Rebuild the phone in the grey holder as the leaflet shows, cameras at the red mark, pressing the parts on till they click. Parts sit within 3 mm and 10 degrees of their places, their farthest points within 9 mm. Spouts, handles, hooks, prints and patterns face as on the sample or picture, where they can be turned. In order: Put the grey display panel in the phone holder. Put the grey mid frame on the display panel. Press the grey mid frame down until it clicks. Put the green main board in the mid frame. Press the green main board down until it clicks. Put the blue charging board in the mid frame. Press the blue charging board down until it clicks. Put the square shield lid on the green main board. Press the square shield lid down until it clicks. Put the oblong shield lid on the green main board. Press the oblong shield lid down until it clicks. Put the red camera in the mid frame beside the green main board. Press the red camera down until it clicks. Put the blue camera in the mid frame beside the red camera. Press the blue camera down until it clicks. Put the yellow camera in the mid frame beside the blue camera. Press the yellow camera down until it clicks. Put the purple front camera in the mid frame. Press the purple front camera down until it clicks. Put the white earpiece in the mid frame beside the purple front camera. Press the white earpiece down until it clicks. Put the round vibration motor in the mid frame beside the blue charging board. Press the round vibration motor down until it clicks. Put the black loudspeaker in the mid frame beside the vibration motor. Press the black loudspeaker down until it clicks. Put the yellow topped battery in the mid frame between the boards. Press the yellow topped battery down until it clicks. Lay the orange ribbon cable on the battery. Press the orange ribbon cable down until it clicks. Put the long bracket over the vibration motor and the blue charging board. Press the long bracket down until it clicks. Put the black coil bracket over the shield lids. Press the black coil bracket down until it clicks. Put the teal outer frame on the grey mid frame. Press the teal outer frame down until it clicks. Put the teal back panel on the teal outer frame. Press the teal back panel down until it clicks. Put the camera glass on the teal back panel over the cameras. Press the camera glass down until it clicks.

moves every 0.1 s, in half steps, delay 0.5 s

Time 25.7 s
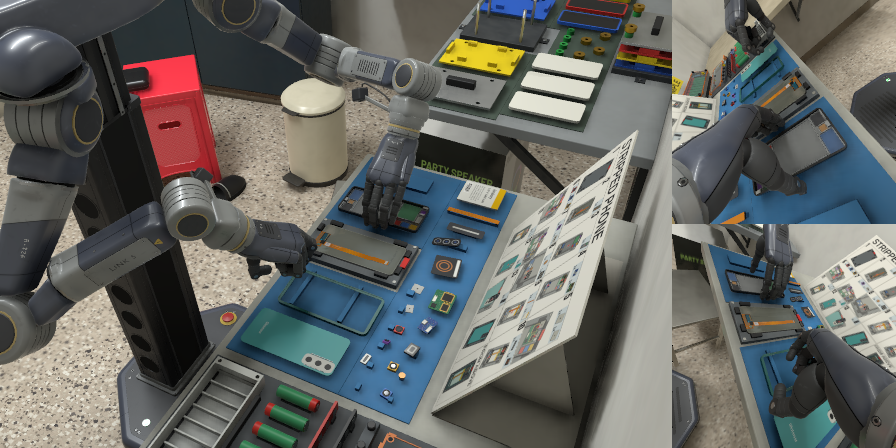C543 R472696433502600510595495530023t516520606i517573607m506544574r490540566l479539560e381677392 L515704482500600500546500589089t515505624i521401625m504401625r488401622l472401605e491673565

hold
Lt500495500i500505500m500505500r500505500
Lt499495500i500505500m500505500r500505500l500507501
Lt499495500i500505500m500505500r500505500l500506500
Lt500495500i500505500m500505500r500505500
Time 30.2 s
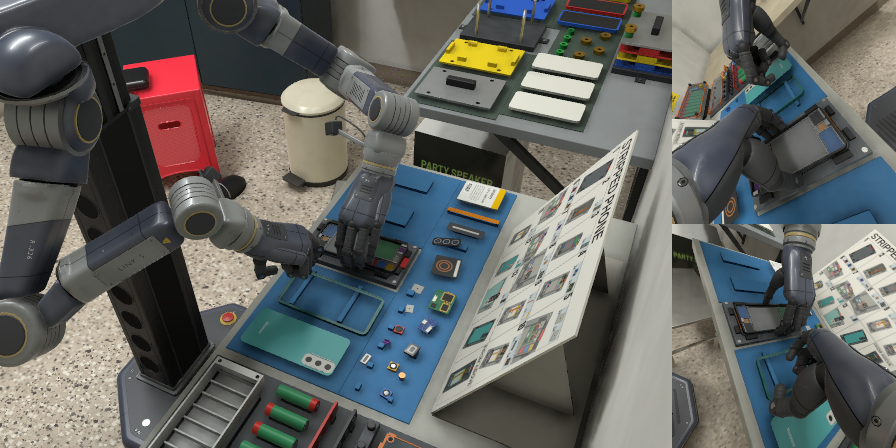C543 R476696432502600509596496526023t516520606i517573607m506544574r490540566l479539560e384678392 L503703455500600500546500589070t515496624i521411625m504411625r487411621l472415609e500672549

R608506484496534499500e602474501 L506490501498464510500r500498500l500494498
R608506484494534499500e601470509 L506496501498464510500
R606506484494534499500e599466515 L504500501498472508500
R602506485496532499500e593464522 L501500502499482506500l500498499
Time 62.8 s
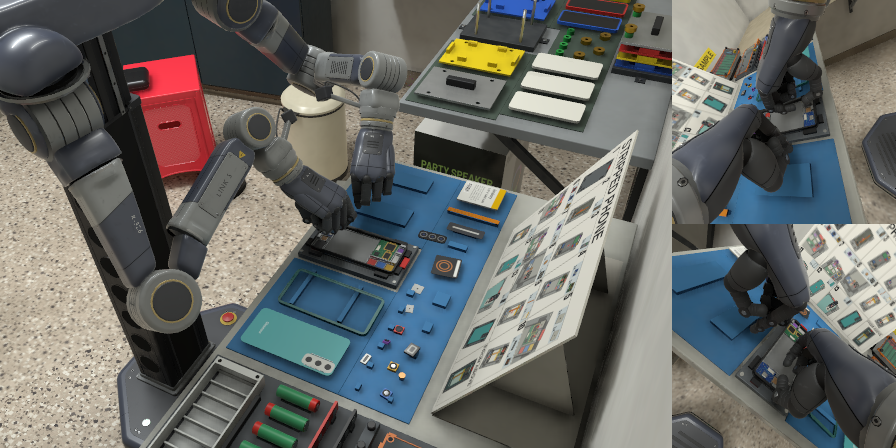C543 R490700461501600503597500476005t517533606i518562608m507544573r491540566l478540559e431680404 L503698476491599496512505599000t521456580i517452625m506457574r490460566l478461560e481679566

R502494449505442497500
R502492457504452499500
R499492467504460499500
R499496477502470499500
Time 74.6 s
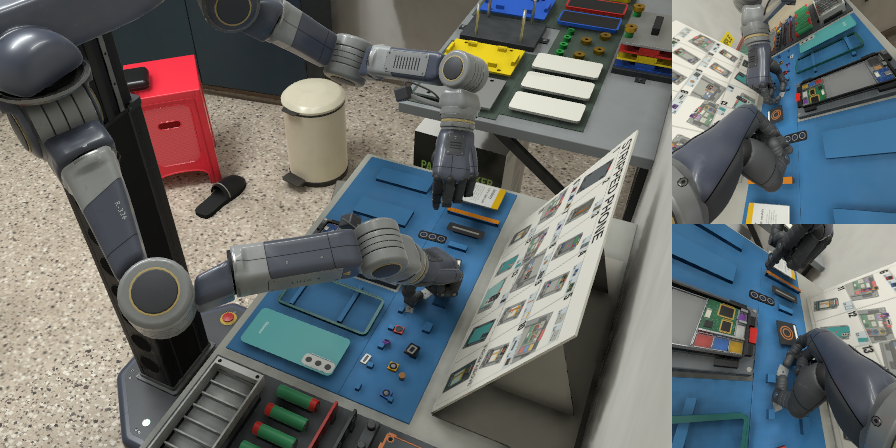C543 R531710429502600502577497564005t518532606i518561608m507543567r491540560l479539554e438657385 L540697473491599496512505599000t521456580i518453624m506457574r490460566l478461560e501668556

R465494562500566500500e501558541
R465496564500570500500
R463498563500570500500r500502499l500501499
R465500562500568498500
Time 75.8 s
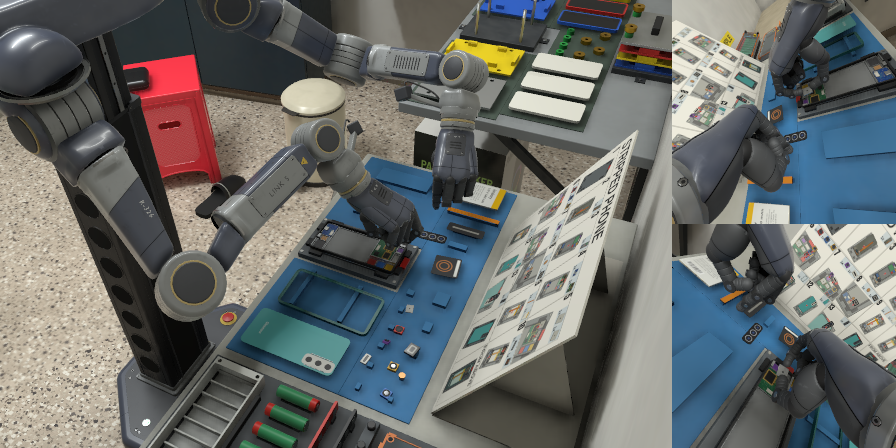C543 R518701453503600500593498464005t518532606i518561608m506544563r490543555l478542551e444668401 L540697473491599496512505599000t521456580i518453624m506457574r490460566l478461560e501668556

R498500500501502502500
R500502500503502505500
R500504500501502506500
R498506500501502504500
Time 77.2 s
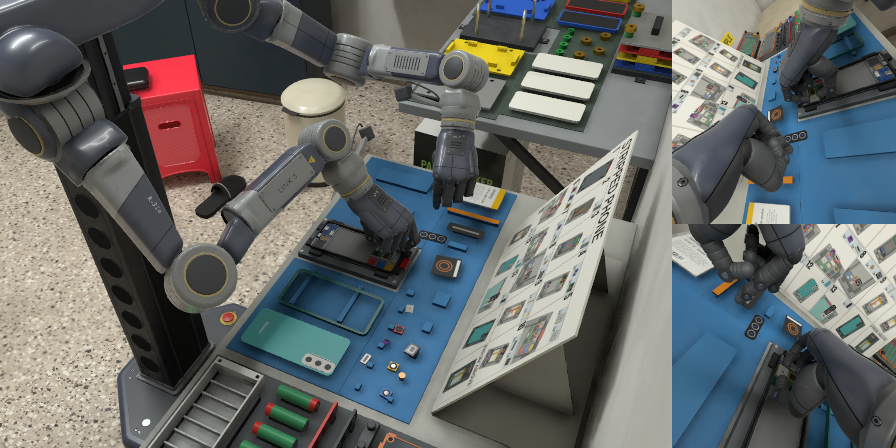C543 R517706454499600500588501453005t518532606i518561608m506544563r490543555l478542551e446670405 L540697473491599496512505599000t521456580i518453624m506457574r490460566l478461560e501668556

hold
hold
hold
Ri499502501
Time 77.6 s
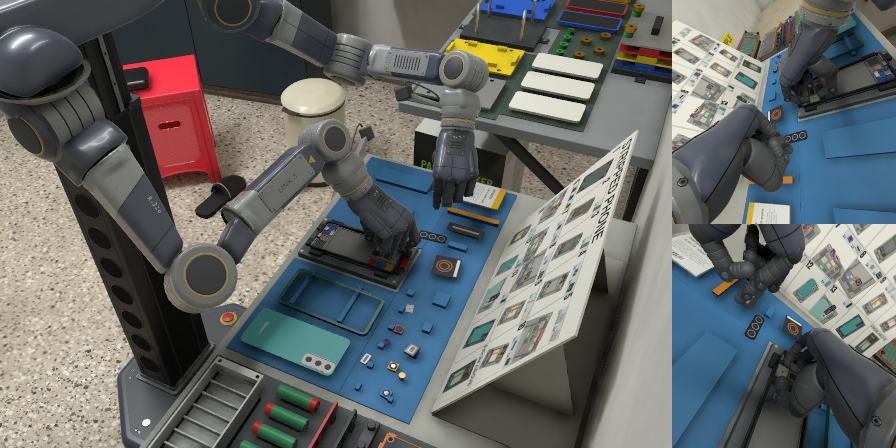C543 R517706454499600500588501453008t518530607i518563608m506544563r490543555l478542551e446670405 L540697473491599496512505599000t521456580i518453624m506457574r490460566l478461560e501668556

R498494500500498500500
R498484500500492500500
R497476495500484500500i500501500m500500502r500499502l500499501 L493500496
R497470487502474499500i500500499m500499506r500498504l500499503 L486500489
R496474474505464497500i500499499m500500506r500496505l500499504e470490452 L474500478
R495484460504454499500m500500506r500498506l501498506 L461500466
R495490450504446499500m500500506 L448502457
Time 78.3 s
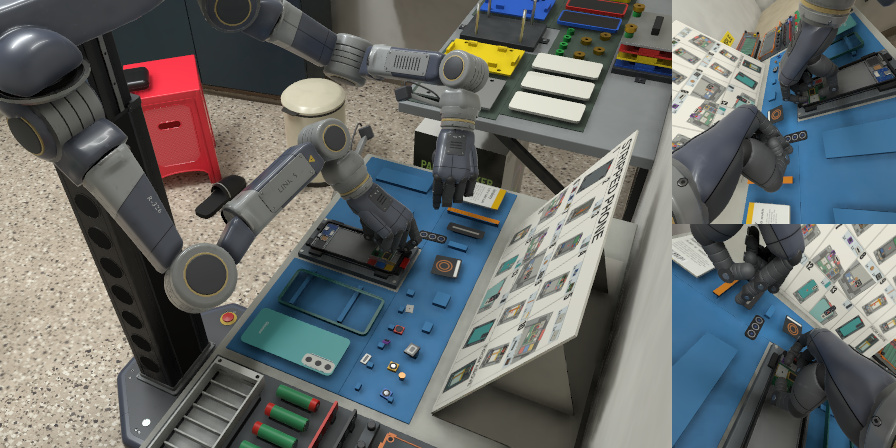C543 R517705454499600500589501455011t518529607i517566608m506544563r490543555l478542551e446670405 L540697473491599496512505599000t521456580i518453624m506457574r490460566l478461560e501668556

R494492447507442497500l500499502 L438504449
R494492445507440497500r500500502l500500502 L437504446
R496492446505438497500r500500502e456472451 L443504452
R496494448505440497500r500500502 L457502465
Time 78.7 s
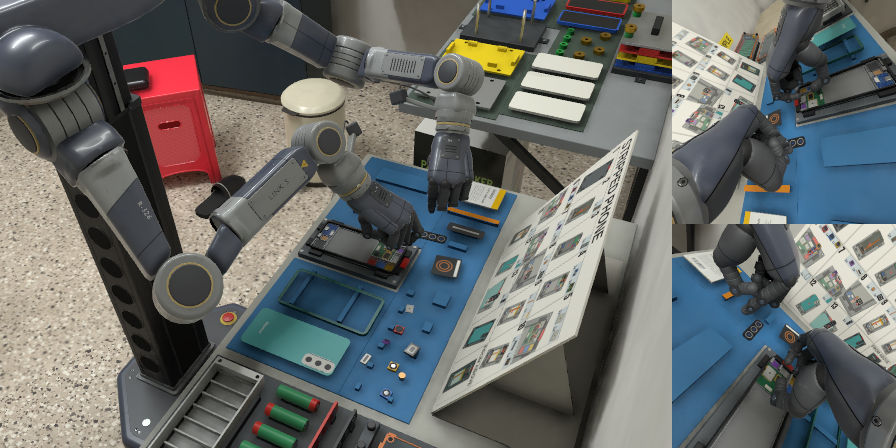C543 R517700450500600501597501476011t518529607i517566608m506544569r490540560l478541554e443668399 L537698470491599496511505599000t521456580i518453624m506457574r490460566l478461560e501669555

R495494450507442497500r500500502 L471500477
R496494456507448497500 L482500488
R498494465505458497500l501499501
R498494475502468499500
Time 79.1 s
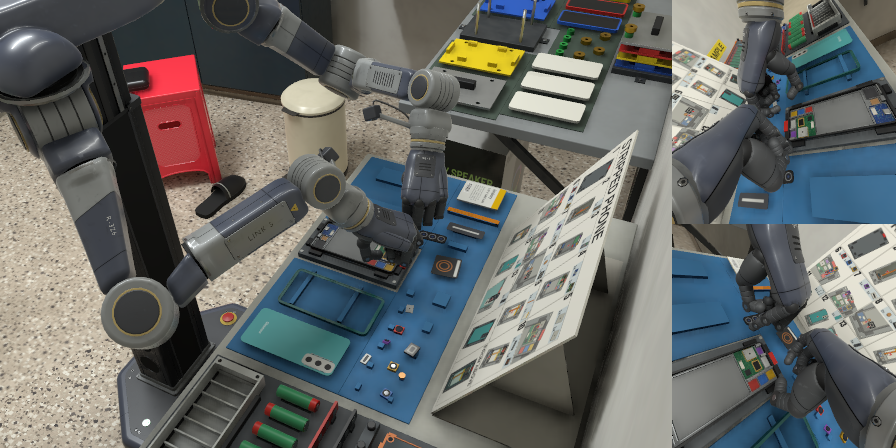C543 R516699439499600505598500519011t518529607i517565608m506544574r490540564l478540558e430666387 L524698459491600496512505599000t521456580i518453624m506457574r490460566l478461560e499672551

R498496483500476500500
R496498491500486500500
hold
hold
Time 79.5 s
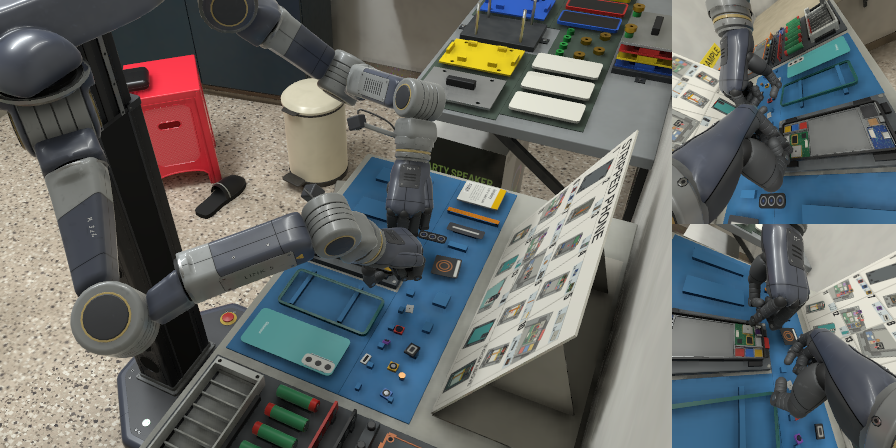C543 R516698428499600509583496556011t518529606i517565608m506544574r490540566l478540559e425661380 L519699455491600496512505599000t521456580i518453624m506457574r490460566l478461560e499674548

hold
hold
hold
R499500504
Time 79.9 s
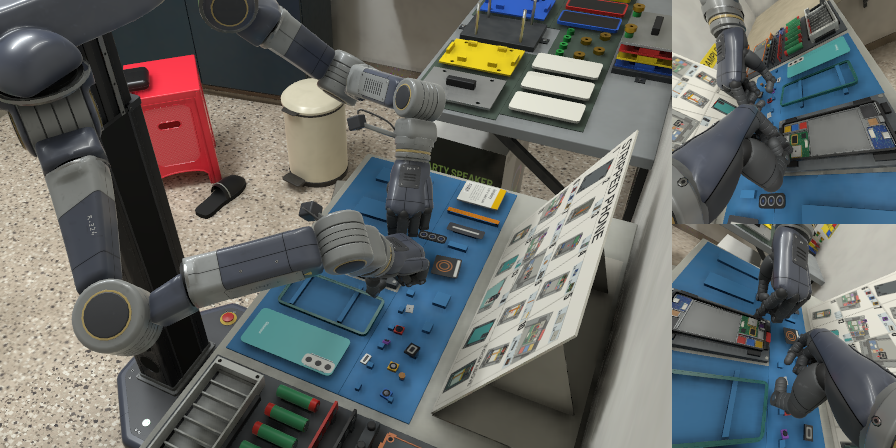C543 R516697425498600510574495567011t518529606i517565608m506544574r490540566l479539560e426660380 L519699455491599496512505599000t521456580i518453624m506457574r490460566l478461560e498674548

hold
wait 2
L495506503e503496503
L495514505
L496518507
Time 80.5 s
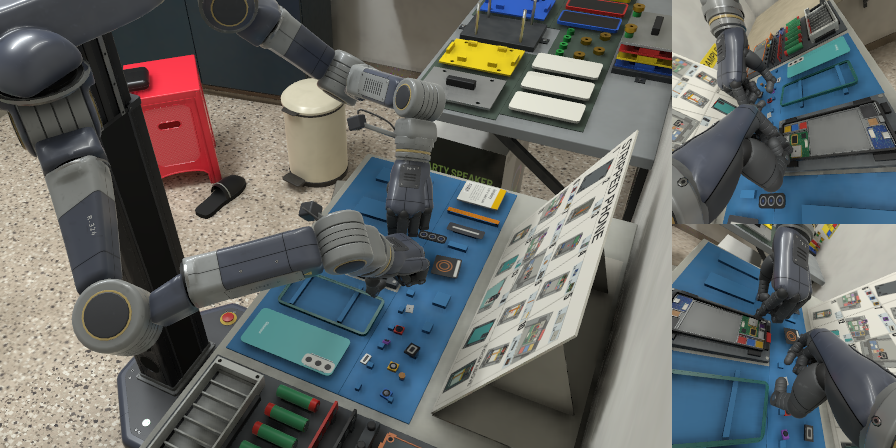C543 R516697425498600510574495567011t518529606i517565608m506544574r490540566l479539560e426660380 L519699455491599496512505599000t521456580i518453624m506457574r490460566l478461560e498674548

L497520505
L497520505
L499524506502502500500
L499524506
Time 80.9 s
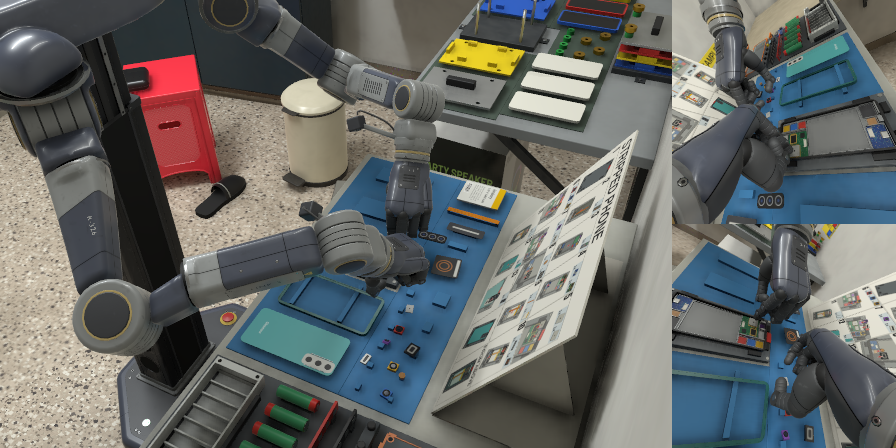C543 R516697425498600510574495567011t518529606i517565608m506544574r490540566l479539560e426660380 L519700455491599496512505599000t521456580i518453624m506457574r490460566l478461560e498674549

hold
Li499497501
hold
hold
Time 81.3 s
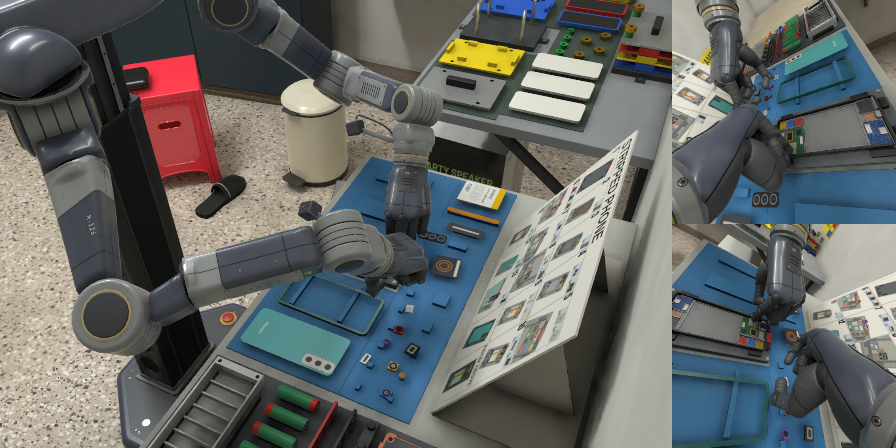C543 R516697425498600510574495567011t518529606i517565608m506544574r490540566l479539560e426660380 L518702456491599494511507599000t521456580i518454624m506457574r490460566l478461560e497675550

R496498491 L499512506504498499500i499496501
R488498481 L499502504504494499500
R477496466e472498487 L501486488502488500500i499496501
R466494451e462496485 L503472468500482500500i499495502
R457494437e454500485 L506474440500480500500i499497501
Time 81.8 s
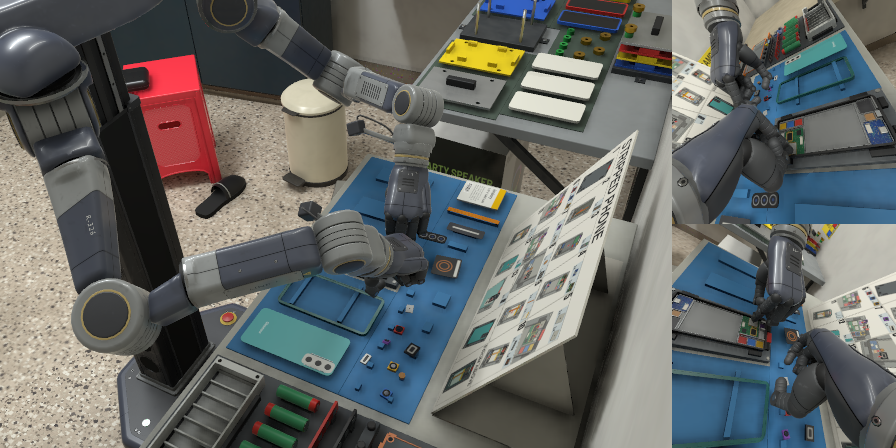C543 R516697425498600510574495567011t518529606i517565608m506544574r490540566l479539560e426660380 L518702455490599494512507599000t521456580i518454624m506457574r490460566l478461560e497675550

R453496429e452502487 L509488418500478498500i500499500
R456496432e457500490 L512496404500476498500
R464496442500498500500e467498492 L513498400500476500500i500501500
R474498461e479498495 L514502405498476500500i500502500
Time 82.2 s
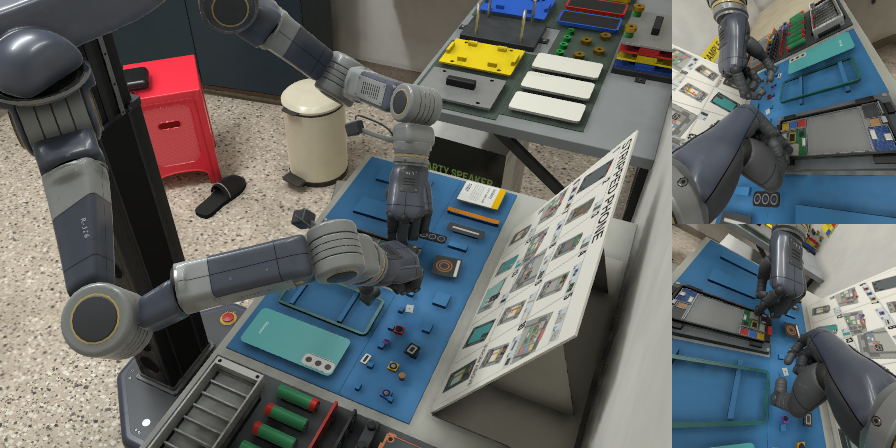C543 R512697419498600510574495567011t518529606i517565608m506544574r490540566l479539560e423660379 L519701454490599495505505600000t521456580i517453624m506457574r490460566l478461560e497675549

R483498476 L512508414499476498500
R490498489 L507522444499480498500i500501500
L501536471498484500500
R499498504500500500500 L498536491498488500500
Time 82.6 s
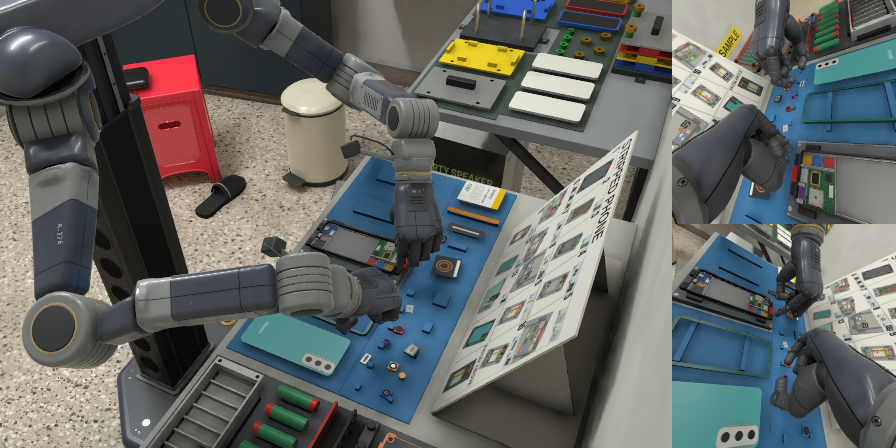C543 R503696405498600510574495567011t518529606i517565608m506544574r490540566l479539560e413660376 L522698435492599495489504599000t521456580i517452624m506457574r490460566l478461560e504671538

L500524500
L499512506500498500500
L500504510500498500500
L499502514
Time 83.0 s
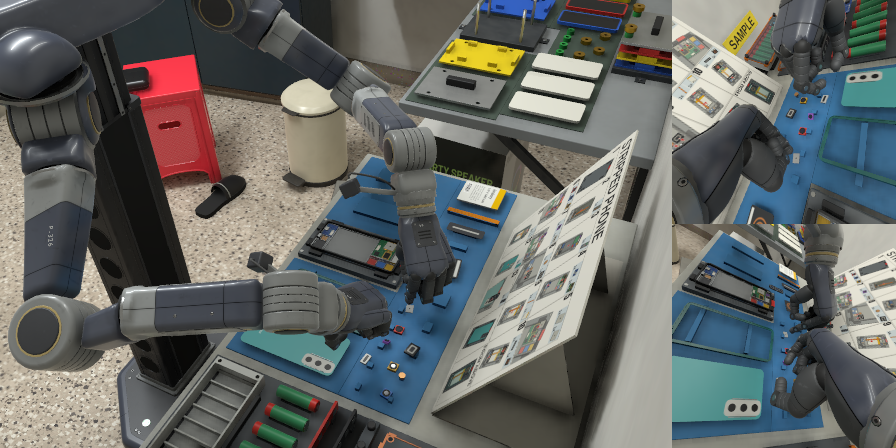C543 R500696400498599510573495568011t518529606i517565608m506544574r490540566l479539560e409660375 L524702420493600493473505596000t521456580i517453624m506457574r490460566l478461560e506667524

L500502516
L500502516
L501500515
L498490508
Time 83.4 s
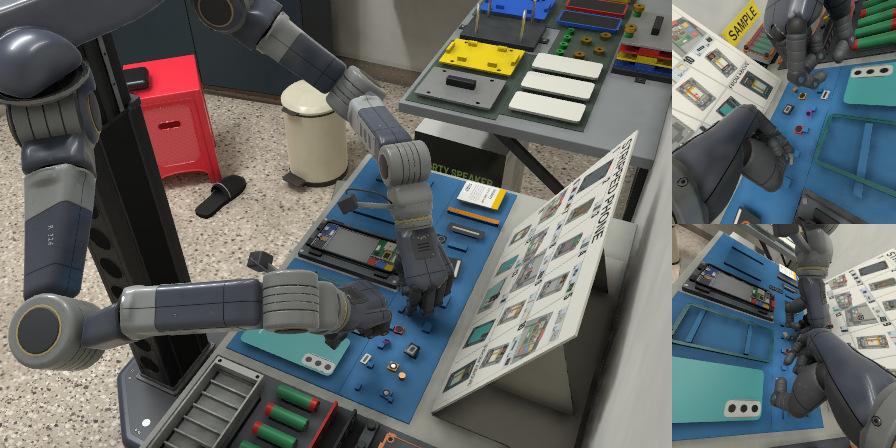C543 R500696400498599510573495568011t518529606i517565608m506544574r490540566l479539560e409660375 L524706419493599492469505595000t521456580i517452625m506457574r490460566l478461560e504670523

L499478504500502500500
L504466517500512500500e516482510
L511464540500520500500e516482526
L515468557500526500500e512488538
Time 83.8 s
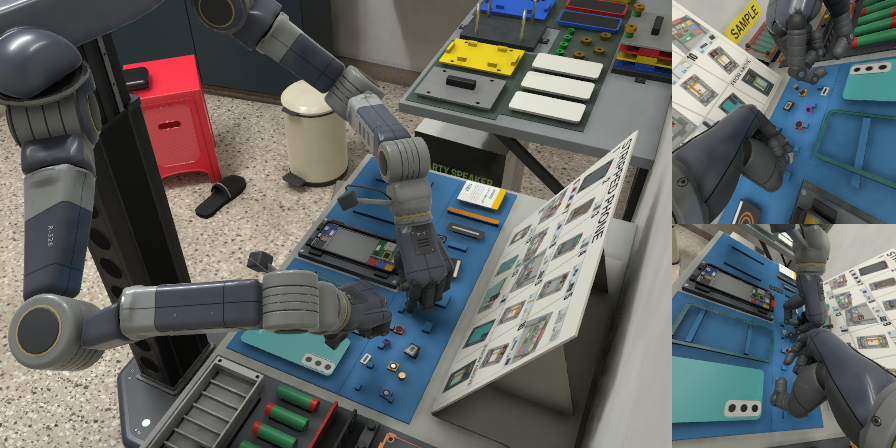C543 R500696400498599510573495568011t518529606i517565608m506544574r490540566l479539560e409660375 L524706421493599492469505595000t521456580i517451625m506457574r490460566l478461560e503671525

L514476563500530500500e507492539
L512484552500524500500
L506490534500516500500
L502494517500508500500
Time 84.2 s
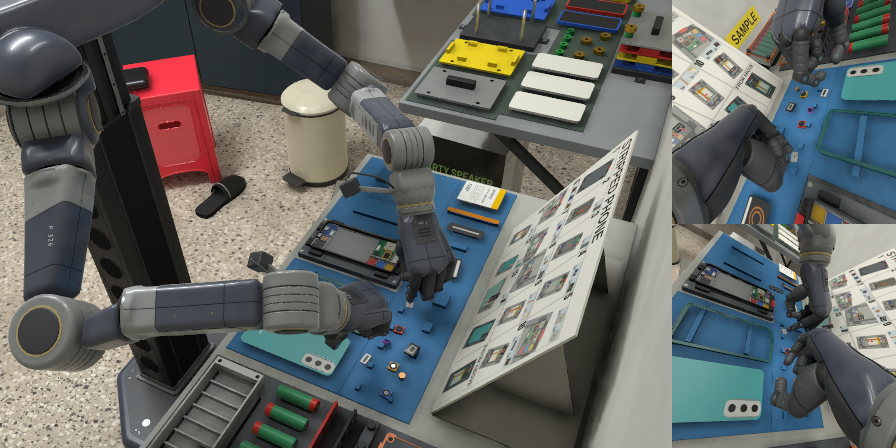C543 R500696400498599510573495568011t518529606i517565608m506544574r490540566l479539560e409660375 L525701424493599493474505596000t521456580i517452625m506457574r490460566l478461560e505669527

hold
L498500501
hold
hold
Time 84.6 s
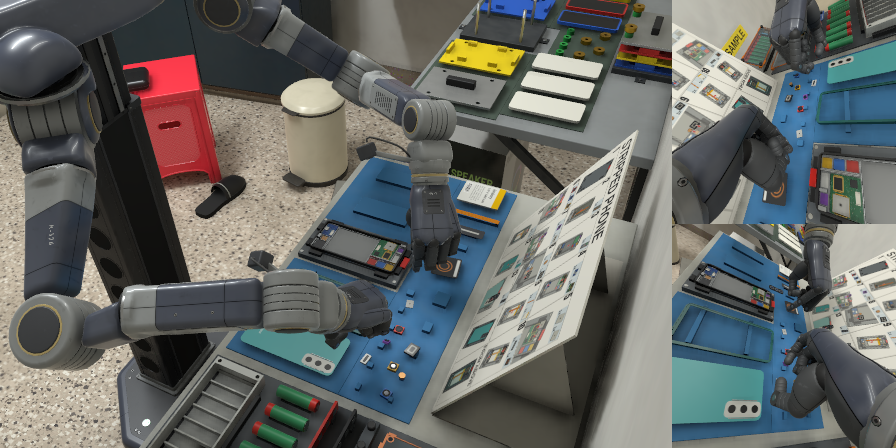C543 R500696400498599510573495568011t518529606i517565608m506544574r490540566l479539560e409660375 L528697436492599494492505600000t521456580i517452625m506457574r490460566l478461560e506667535

hold
hold
L497500503
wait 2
L500498502
hold
R501500506500504500500t499501500i500499500 L500498508500502500500
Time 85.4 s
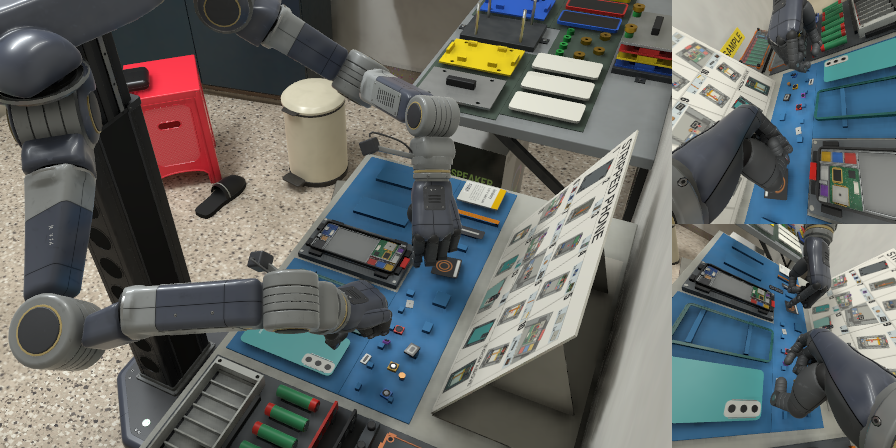C543 R500696400498599510573495568011t518529606i517565608m506544574r490540566l479539560e409660375 L528697437492599494494505600000t521456580i517452625m506457574r490460566l478461560e506667536

R509502512498512500500t500504499i501497499m500500499r500500499l500500499 L504498519
R519504523498522500500t500501500i500499500m500500501 L510500535500506500500
R530506538496534501500t500503499i500497499m500500499 L516500555500508500500
R543508551494546501500t500501500i500498500m500500501r500500501l500500501 L522500573500512500500
R555508562494558501500t500501499r500501500l500501500 L527500588500514500500e491500549
R560510569494564501500t500500501i500499501 L528500591500514500500
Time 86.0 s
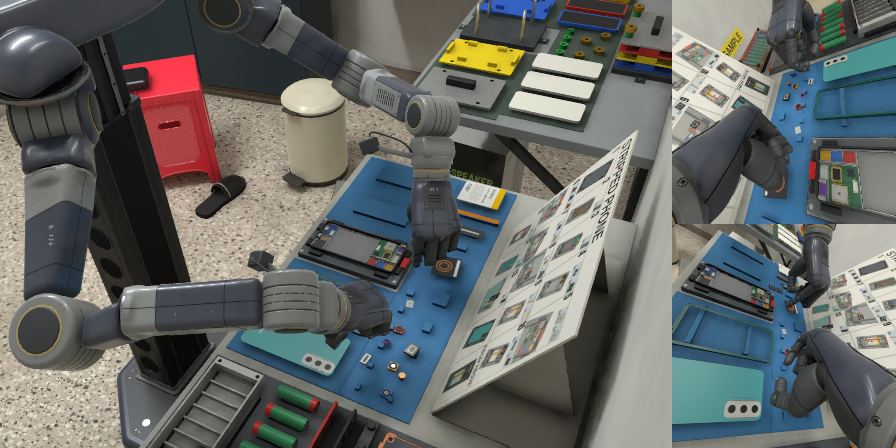C543 R500696400498599510574495567010t518529607i517565608m506544574r490540566l479539560e409660375 L528697438491599495495505600000t521456580i517452625m506457574r490460566l478461560e506667536

R561512572492566498500t500501500i500498500m499500500r500500499 L524500582500512500500
R553516562493562496500t500499500i500500501r500500501 L516502561500510502500
R539524544495554497500t500500501r500500501l500499501e560516541 L511500542500508500500
R523530524496542499500t500500501i500501500e541514534 L505498522
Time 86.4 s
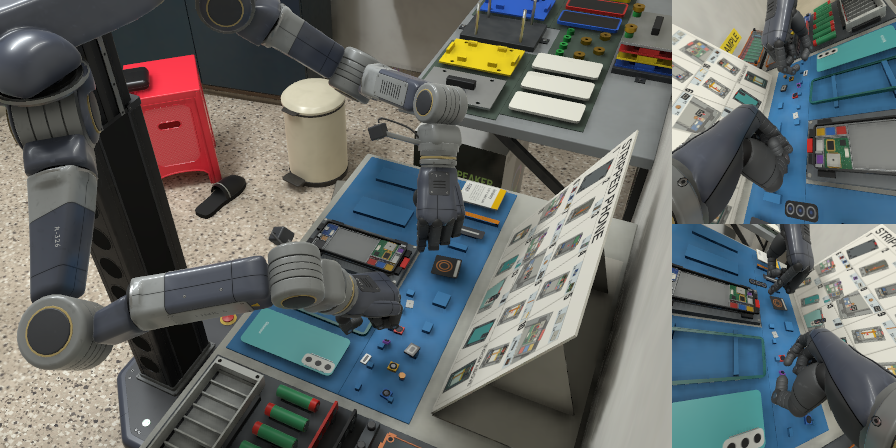C543 R507698407499600507588497547006t518532606i518562607m507543573r490540566l479539559e411662377 L531697448491600495501505600000t521456580i517452625m506457574r490460566l478461560e504669543

R508530510498528500500e521514523 L502498509
R500522502498516500500
R498510500
hold
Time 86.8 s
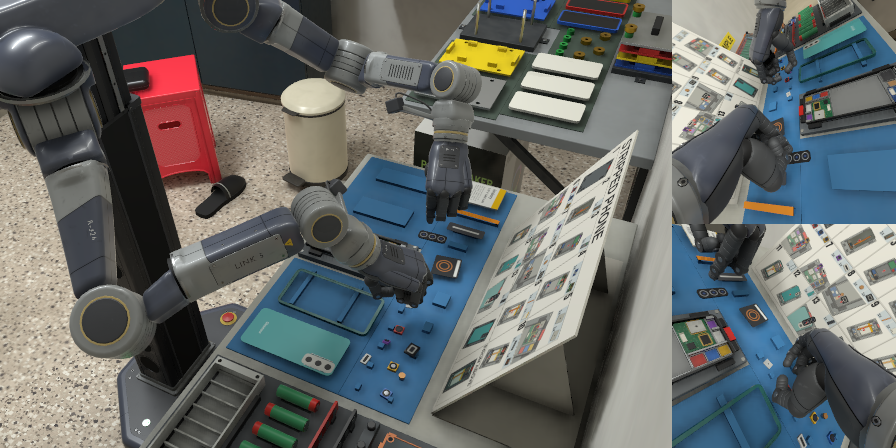C543 R520700421502600502600498502005t518532606i518561608m506543574r490540566l479540559e425664383 L537697466491599495510506599000t521456580i517452625m506457574r490460566l478461560e502669552

hold
hold
R498502500
R498506500
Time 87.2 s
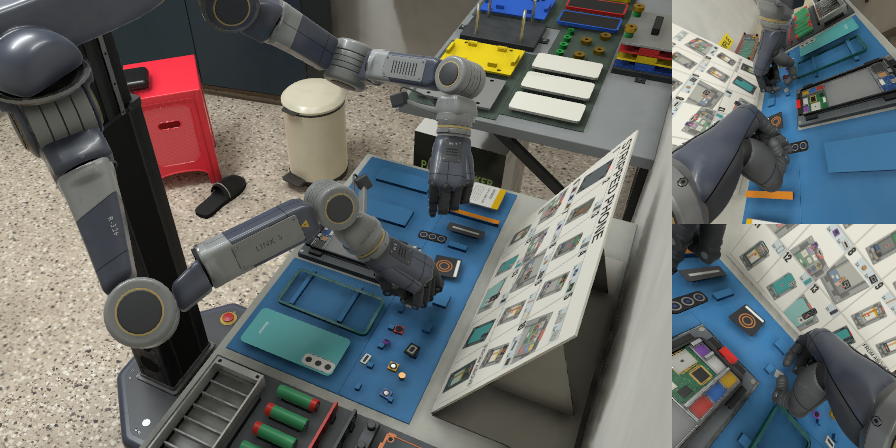C543 R524707424502600499598498479005t518532607i518562608m506543574r490540566l478539560e430667388 L538697469491599496512505599000t521456580i517452625m506457574r490460566l478461560e501669553

R498512500
R498514500
R498512500
R498508500
hold
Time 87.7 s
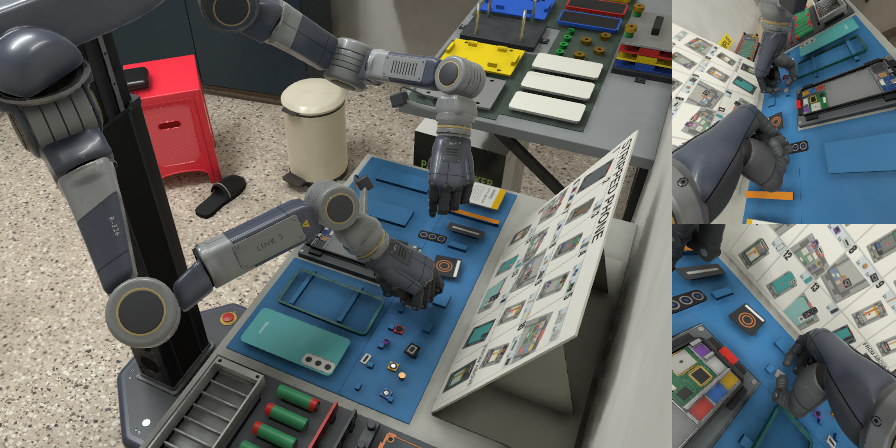C543 R524707425502600499598497479005t518532607i518562608m506543574r490540566l478539560e430668388 L538697469491599496512505599000t521456580i517452625m506457574r490460566l478461560e502669553

hold
Rt500500499
hold
Rt500505500i500495500
